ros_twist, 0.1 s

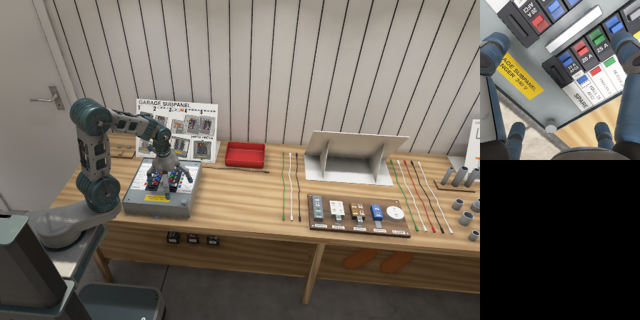R 383 -310 924, 3 -3 -100, 14 -99 3, 156, tips 0 -87 158, 88 0 158, 0 88 158, -88 0 158. Base. Camera -635 -696 1939, 76 6 -65, 9 -100 1

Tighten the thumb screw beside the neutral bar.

twist: {linear: {x: -0.026, y: -0.037, z: 0.000}, angular: {x: -0.02, y: 0.03, z: 1.33}}
gripper: {position: 0.137}
thumb: {thumb_x: 0.000, thumb_y: 0.056, thumb_z: 0.000}
index: {index_x: -0.036, index_y: 0.000, index_z: 0.002}
middle: {middle_x: 0.000, middle_y: -0.043, middle_z: 0.001}
ring: {ring_x: 0.045, ring_y: 0.000, ring_z: 0.004}
cmd_vel: {linear: {x: 0.000, y: 0.000}, angular: {z: 0.00}}
